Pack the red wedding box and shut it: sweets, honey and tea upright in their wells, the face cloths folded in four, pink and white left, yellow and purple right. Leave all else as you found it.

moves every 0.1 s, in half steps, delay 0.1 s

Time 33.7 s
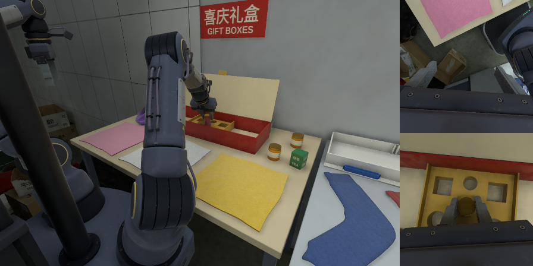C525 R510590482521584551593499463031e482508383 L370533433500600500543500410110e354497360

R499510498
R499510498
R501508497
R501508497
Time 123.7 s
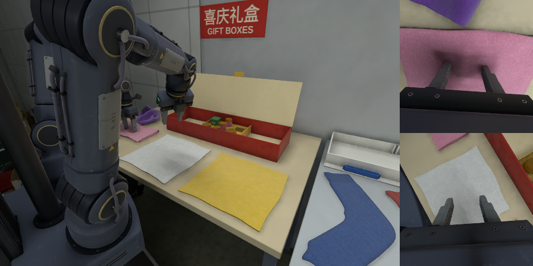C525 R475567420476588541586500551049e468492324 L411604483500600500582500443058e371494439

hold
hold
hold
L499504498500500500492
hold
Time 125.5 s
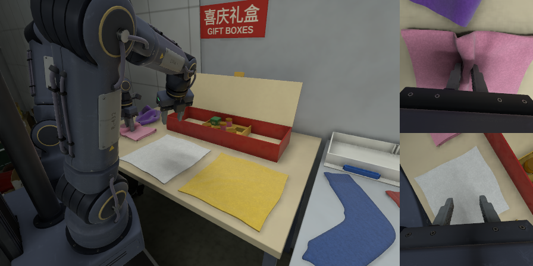C525 R475567420476588541586500551049e468492324 L411604483501600500582500443019e371494439

hold
L499504498501500502492
hold
L498504496500500500494
hold
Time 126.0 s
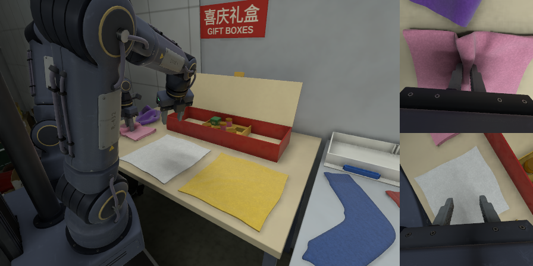C525 R475567420476588541586500551049e468492324 L411604483500600501582500443012e371494439

hold
hold
L497504499500500500495
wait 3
L498498496
L498490496
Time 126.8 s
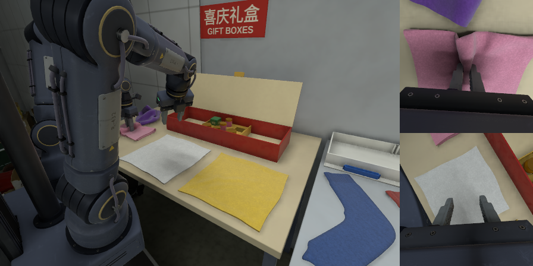C525 R475567420476588541586500551049e468492324 L411604483500600501582500443012e371494439

L499480498
L499466498
L499456498
L499450498498500501500
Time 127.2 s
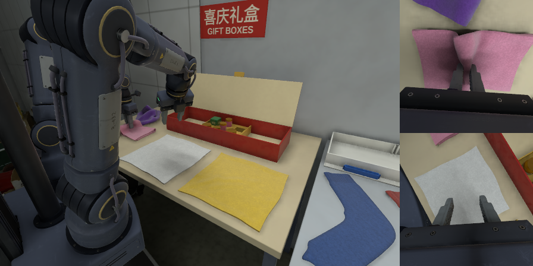C525 R475567420476588541586500551049e468492324 L410597483500600501582500443011e366493436

L500448500
L499448498
L499446498
L499446498
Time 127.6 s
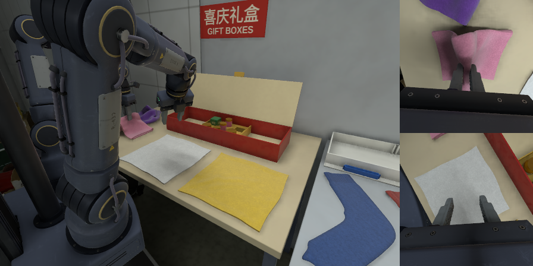C525 R475567420476588541586500551049e468492324 L411586483500600500582500443011e361492433

L502448499
L506450499
L509450500
L511448500
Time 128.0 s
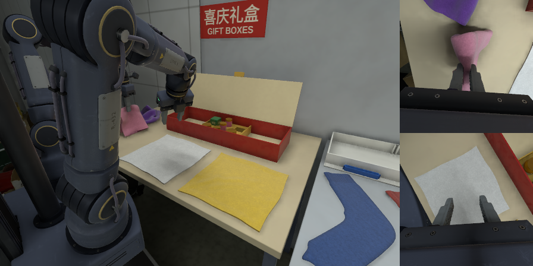C525 R475567420476588541586500551049e468492324 L412575483500600500582500443011e358492431

L513450501
L516452501
L516452501
L515452500
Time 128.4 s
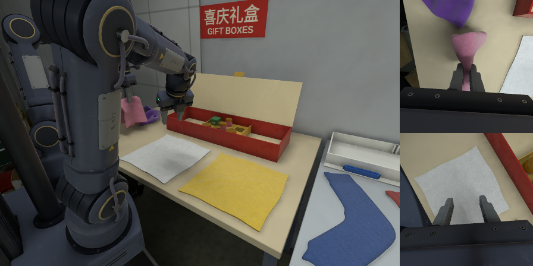C525 R475567420476588541586500551049e468492324 L415564484500600500582500443011e358492431

L513456501
L513464501500502500500
L509474500
L505482498
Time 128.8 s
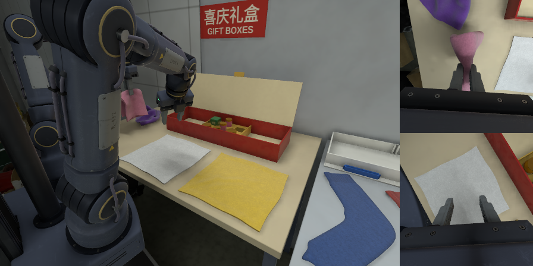C525 R475567420476588541586500551049e468492324 L418557484500600500582500442011e360492432

hold
L499498498
hold
hold
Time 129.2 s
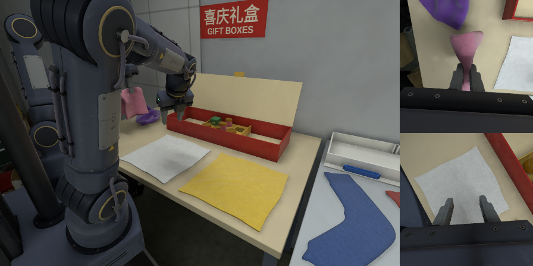C525 R475567420476588541586500551049e468492324 L418556484500600500582500442011e360492432

hold
hold
L497500499
hold
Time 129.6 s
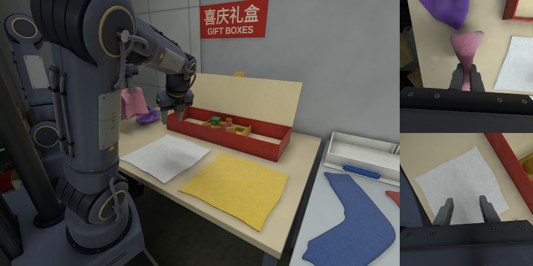C525 R475567420476588541586500551049e468492324 L418556484500600500582500442011e360492432

hold
hold
hold
hold
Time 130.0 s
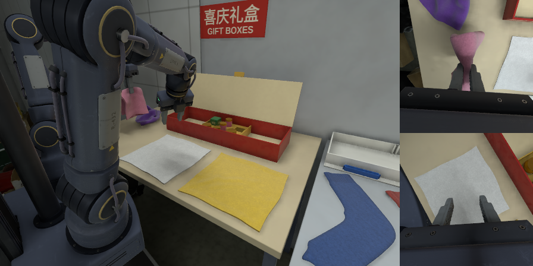C525 R475567420476588541586500551049e468492324 L418556484500600500582500442011e360492432

hold
hold
hold
hold
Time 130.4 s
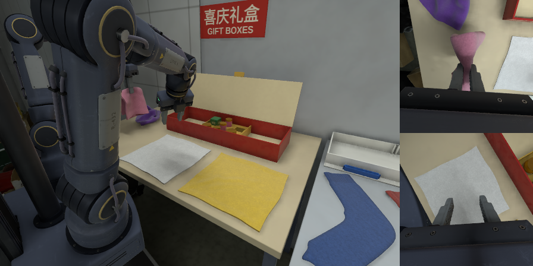C525 R475567420476588541586500551049e468492324 L418556484500600500582500442011e360492432

hold
hold
hold
hold
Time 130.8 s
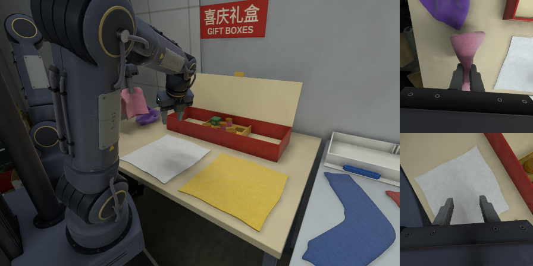C525 R475567420476588541586500551049e468492324 L418556484500600500582500442011e360492432

hold
hold
hold
hold
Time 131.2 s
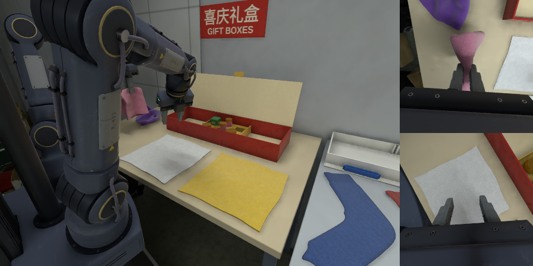C525 R475567420476588541586500551049e468492324 L418556484500600500582500442011e360492432

hold
hold
hold
hold
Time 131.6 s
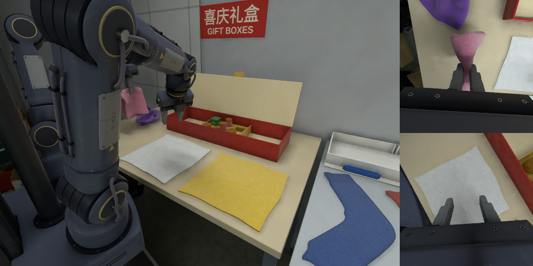C525 R475567420476588541586500551049e468492324 L418556484500600500582500442011e360492432

hold
hold
hold
hold
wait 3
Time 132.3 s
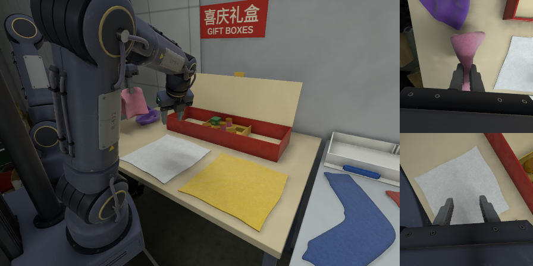C525 R475567420476588541586500551049e468492324 L418556484500600500582500442011e360492432

hold
hold
hold
hold
L506498504
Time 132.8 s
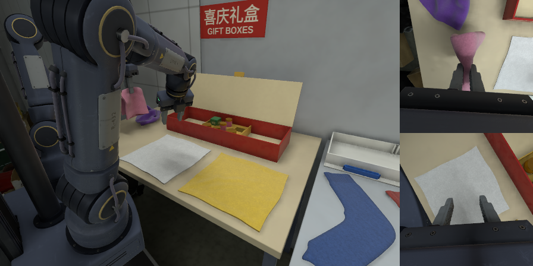C525 R475567420476588541586500551049e468492324 L418556484500600500582500442011e360492432

L515500513
L527502525
L535502534
L542504540
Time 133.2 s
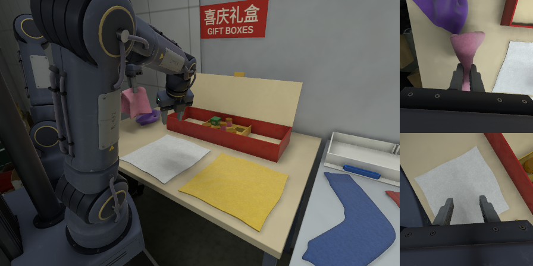C525 R475567420476588541586500551049e468492324 L424556489499600500582500442011e368492435

L546504543
L546504543
L546504543
L547504545
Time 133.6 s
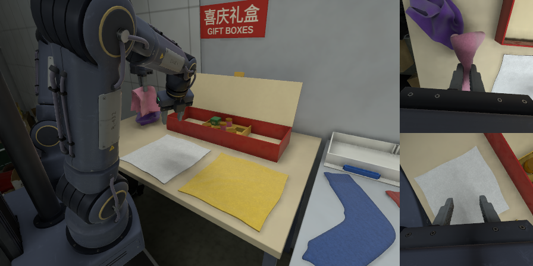C525 R475567420476588541586500551049e468492324 L434558499499600500582500442011e381495442

L547504547
L547504545
L547504545
L546504543
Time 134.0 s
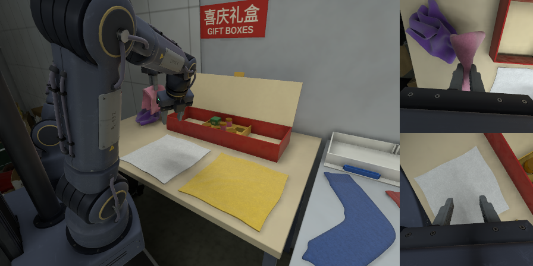C525 R475567420476588541586500551049e468492324 L444559510499600500582500442011e394502450

L544506539
L537510529
L532516518
L526522504
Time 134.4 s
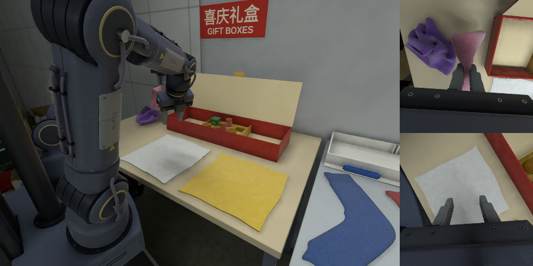C525 R475567420476588541586500551049e468492324 L452561516499600500582500442011e402509455

L521528493
L518530487
L518530485
L519528483
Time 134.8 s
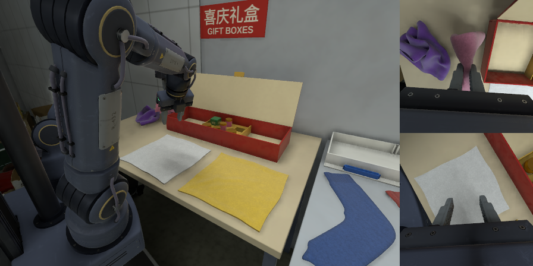C525 R475567420476588541586500551049e468492324 L457568515500600500582500442011e406511456

L520526482
L522524481
L526520479
L528516479
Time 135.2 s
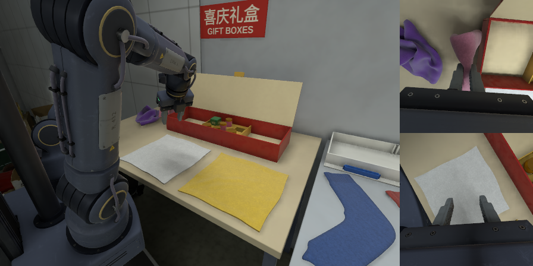C525 R475567420476588541586500551049e468492324 L463574511500600500582500442011e408512455

L525516478
L525518478
L528518479
L528516479
